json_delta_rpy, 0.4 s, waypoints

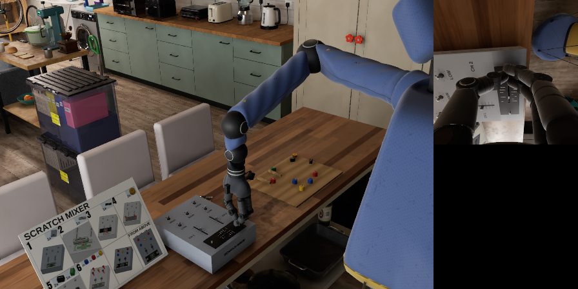R 643 20 108, 1 1 -100, -99 13 -1, 0, tips 0 -6 171, 15 4 175, -15 14 176. Base. Camera -265 1044 1087, 62 -64 -45, -73 -68 -5

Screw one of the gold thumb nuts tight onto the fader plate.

{"arm": {"position": {"x": -1.2, "y": -0.7, "z": -4.1}, "rotation": {"roll": -0.2, "pitch": 0.6, "yaw": -22.6}, "thumb": {"thumb_x": 0.0, "thumb_y": 19.0, "thumb_z": -11.0}, "index": {"index_x": 0.0, "index_y": -15.0, "index_z": -9.0}, "middle": {"middle_x": 0.0, "middle_y": -21.0, "middle_z": -10.0}}, "base": {"forward": 0.0, "left": 0.1, "turn_left": 0.0}}
